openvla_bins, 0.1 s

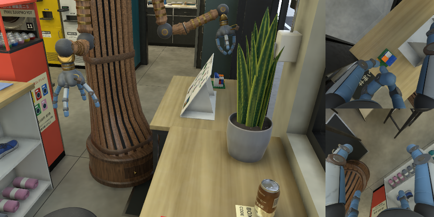R -432 -18 1344, 7 93 36, -99 2 12, 195, tips 0 -110 179, 109 0 179, 0 109 179, -109 0 179. L 448 -391 1877, 15 98 15, -18 17 -97, 105, tips 0 151 153, 13 -1 179, 0 26 114, -12 0 179. Base. Camera 1487, 0 -89 -45

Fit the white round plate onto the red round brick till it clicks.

128 128 128 128 128 128 255 128 128 128 128 128 128 128 128 128 128 128 128 134 122 116 122 125 123 137 128 128 128 128 128 128 128 128 128 128 128 128 128 128 128
